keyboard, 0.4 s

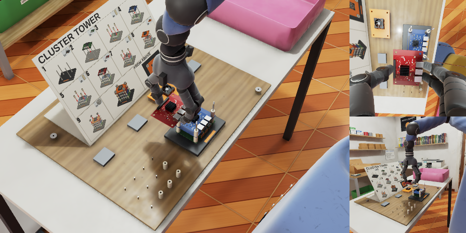R -4 925 770, 0 100 -1, 81 -1 -58, 69, tips 0 -46 177, 15 45 178, -15 45 178. Camera 1088, 0 78 62, 100 0 0

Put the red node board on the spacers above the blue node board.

> d48 f6 w17 x15
